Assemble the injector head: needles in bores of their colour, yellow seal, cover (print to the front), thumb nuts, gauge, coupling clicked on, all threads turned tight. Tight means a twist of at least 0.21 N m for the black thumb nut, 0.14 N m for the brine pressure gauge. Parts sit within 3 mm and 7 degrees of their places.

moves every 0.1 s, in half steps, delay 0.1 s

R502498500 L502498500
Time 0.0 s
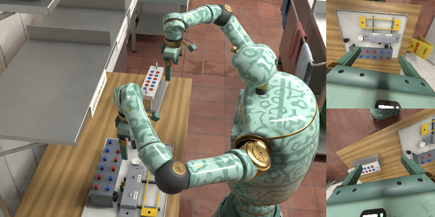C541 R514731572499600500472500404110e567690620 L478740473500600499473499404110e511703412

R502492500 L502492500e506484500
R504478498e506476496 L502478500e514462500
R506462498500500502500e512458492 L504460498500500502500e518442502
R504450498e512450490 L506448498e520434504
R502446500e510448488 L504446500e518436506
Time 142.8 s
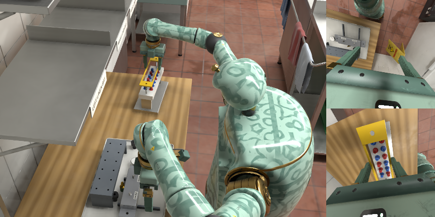C541 R494766627500600501598500479057e561713600 L497721412500600499490499401110e529669347

hold
hold
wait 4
R500500498
hold
R502498498
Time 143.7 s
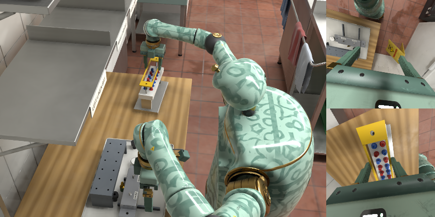C541 R494767628500600501598500479057e561714600 L497721412500600499490499401110e529669347

hold
hold
R502504498
R504508498
R504512500
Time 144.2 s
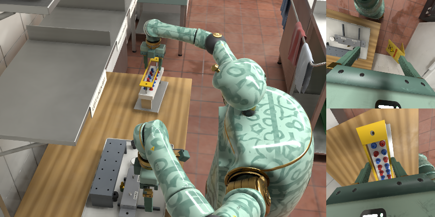C541 R494767627500600501598500479057e561714600 L497721412500600499490499401110e529669347

R502516500
R500522500
R500524500
R500526500e496500500
R500522500500500500500e496496500
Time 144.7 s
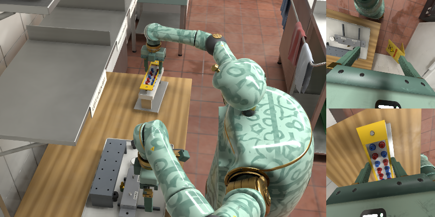C541 R494773628500600501598500479057e561715600 L497721412500600499490499401110e529669347

R502512500
R502502500
hold
hold
R500510500
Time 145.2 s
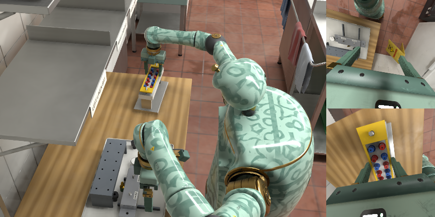C541 R494775628500600501598500479057e561714600 L497721412500600499490499401110e529669347

R500520500
R502516500
hold
hold
hold
hold
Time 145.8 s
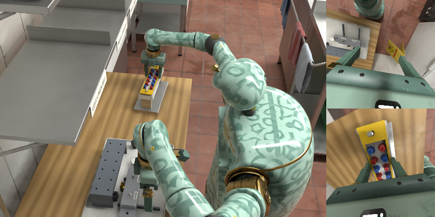C541 R494778628500600501598500479057e561715600 L497721412500600499490499401110e529669347

R500500500500500500511
hold
hold
hold
R502494498
R502472498
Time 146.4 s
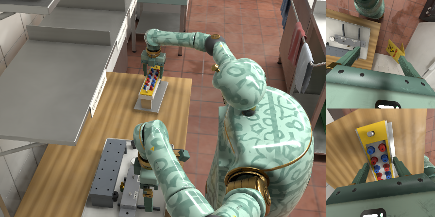C541 R494778628500600501598500479068e561715600 L497721412500600499490499401110e529669347

R500448498
R498434484
R494436466
R489458436
R483482410
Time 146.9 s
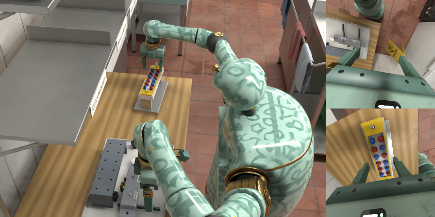C541 R492764620500600502598501478068e563712600 L497721412500600499490499401110e529669347

R481494398498500498500
R481496396
R481498396
R481500394
R485504394
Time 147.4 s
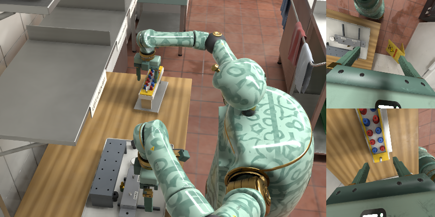C541 R487763592500600502598500478068e559712599 L497721412500600499490499401110e529669347

R487508394498498498500
R491512394498496498500e464494490
R495516396
R497518396498498500500
R497520396498496500500
